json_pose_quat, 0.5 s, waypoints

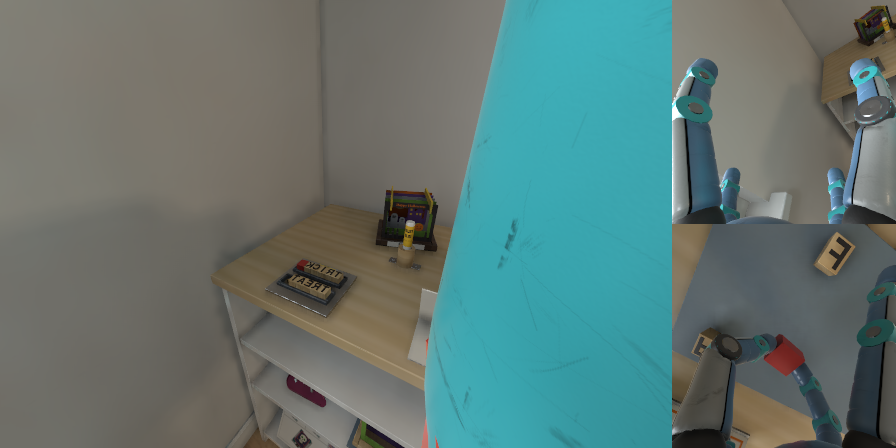R 15 -642 62, 10 -12 -99, -98 13 -11, 22, tips 0 -18 123, 89 0 115, 0 18 123, -90 0 114. L 409 290 410, 36 -93 -7, -92 -37 11, 126, tips 0 73 123, 73 0 123, 0 -73 123, -73 0 123. Base. Head -59 25. Camera 123 -79 376, 47 -78 -42, -86 -51 0
{"right": {"position": [0.015, -0.642, 0.062], "rotation": [0.005, 0.654, -0.752, 0.079], "gripper": 0.022, "thumb": [0.000, -0.018, 0.123], "index": [0.089, 0.000, 0.115], "middle": [0.000, 0.018, 0.123], "ring": [-0.090, 0.000, 0.114]}, "left": {"position": [0.409, 0.290, 0.410], "rotation": [0.417, 0.626, -0.379, 0.539], "gripper": 0.126, "thumb": [0.000, 0.073, 0.123], "index": [0.073, 0.000, 0.123], "middle": [0.000, -0.073, 0.123], "ring": [-0.073, 0.000, 0.123]}, "base": [0.000, 0.000, 0.000], "head": [-1.030, 0.437]}

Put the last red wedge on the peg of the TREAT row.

{"right": {"position": [0.061, -0.617, 0.087], "rotation": [-0.200, 0.466, -0.807, 0.302], "gripper": 0.007, "thumb": [0.000, -0.015, 0.122], "index": [0.092, 0.000, 0.112], "middle": [0.000, 0.013, 0.122], "ring": [-0.090, 0.000, 0.113]}, "base": [0.000, 0.000, -0.001]}
